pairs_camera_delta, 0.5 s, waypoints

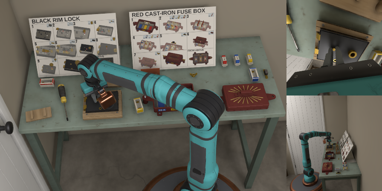R -216 15 1859, 4 62 78, 86 -42 29, 10. Camera 1521, -4 -62 -78

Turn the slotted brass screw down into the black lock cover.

position x=-1 y=+0 z=+1 rotation rx=+2.6 ry=+41.8 rz=+52.4 grip=-9
